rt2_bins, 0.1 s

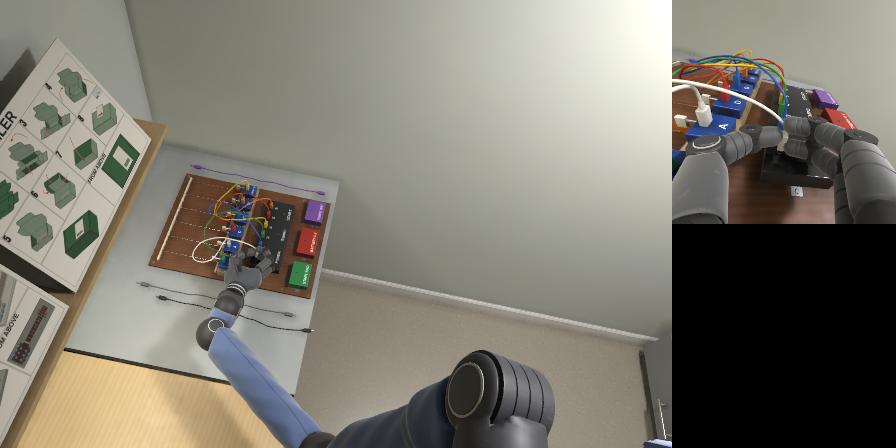R 595 -795 66, -11 -94 -32, -98 4 19, 0, tips 0 -13 160, 15 8 159, -15 11 162. Base. Camera 391 41 1557, -1 -56 -83, -98 -16 12

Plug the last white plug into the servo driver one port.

0 129 129 127 129 127 129 255 128 128 128 128 128 128 128 128 128 128 128 128
